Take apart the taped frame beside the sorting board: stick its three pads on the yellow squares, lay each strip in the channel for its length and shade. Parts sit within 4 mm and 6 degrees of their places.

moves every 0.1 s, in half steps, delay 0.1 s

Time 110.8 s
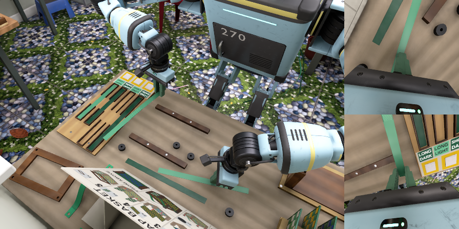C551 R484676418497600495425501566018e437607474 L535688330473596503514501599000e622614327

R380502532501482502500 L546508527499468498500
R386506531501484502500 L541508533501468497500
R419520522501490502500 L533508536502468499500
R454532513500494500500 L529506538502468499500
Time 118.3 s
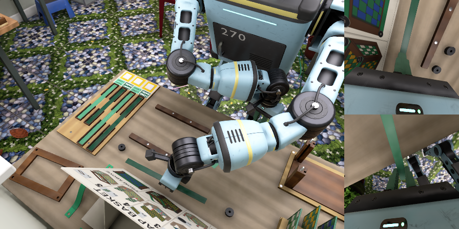C551 R583690389500600500432500574018e508630403 L497684327477597511548501588000e583616340

hold
R500476500498500504500 L500510500
R497452502496500505500 L500520500
R477442508494498506500 L501522502
R448448512494496506500e456468495 L501520502
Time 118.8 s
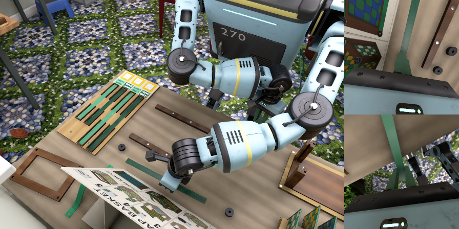C551 R583685389498600498432500574018e508628402 L497686327477597511548501588000e583617341

R418470520498494504500e423474507 L498512501
R394490528501492502500e396486524 L501506502
R384500530502490499500e386490541 L519506500500492500500
R383502533502490499500e385486550 L540506503500484500500
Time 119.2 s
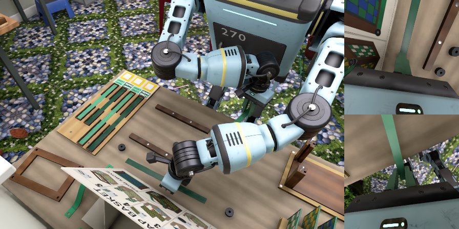C551 R567677393496600495429501571018e493623403 L497688327477597511548501588000e583619341

R385502532503490501500 L554506503502480499500
R385502532503490501500 L557506504502478499500
R384500530501490502500 L557508504502478499500
R385500532501492502500e401470590 L557506504502478499500
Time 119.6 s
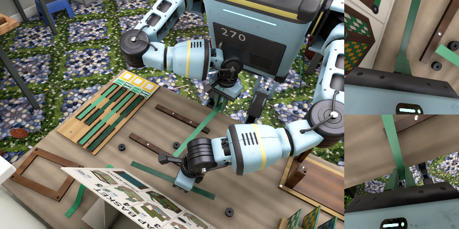C551 R542678400497600495424501565018e468620416 L507688328475596508536502593000e595619335

R385500532502492499500e409464602 L558506505502476499500
R385500532502490499500e416464614 L556506506500474500500
R385502532500490500500e428466620 L556508509501474497500
R390504528501492502500 L556506509501474497500
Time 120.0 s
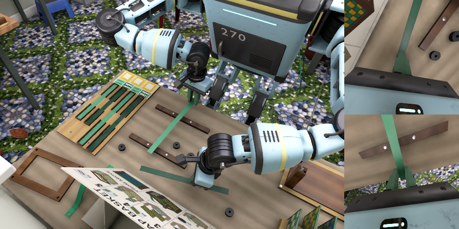C551 R517678407498600496420501559018e448613439 L518688329473596504519502598000e608618330

R414520522503494501500 L555506512502472499500
R443538515502496499500 L555508515502470499500
R472544508503498498500 L551506517502468499500
R491536501505498497500 L547506522501468497500
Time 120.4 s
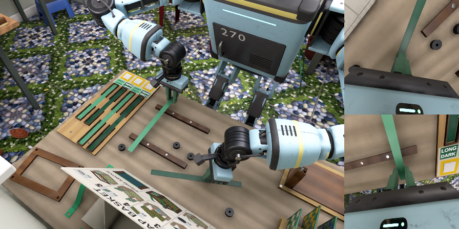C551 R499682412498600496417501555018e440610459 L530688332472596498498501600000e619618329

R499522498506500498500 L543508527501468497500
R502508499502500499514 L538506530500468500500
R500502500500500500500 L537506535502468499500e521506503
L535506539502468499500e517506504
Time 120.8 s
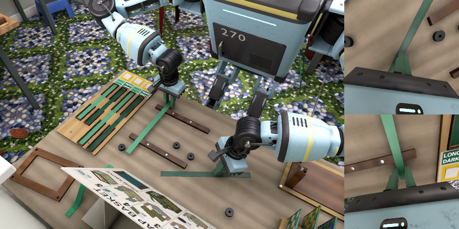C551 R497687412500600499416500555019e440612460 L538688337473596492475501597000e627619329

L531506544502468499500
L530506547502470499500
L530506547501470497500
L529506548501472497500
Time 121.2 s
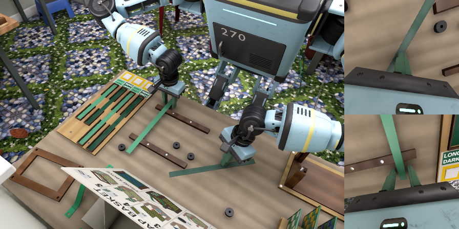C551 R497687412500600499416500555032e440612460 L545688346476596486453501588000e630621330

L525506550502472499500
L524506549500472500500
L525506550500474500500e491522508
L525506550502476499500e491520508
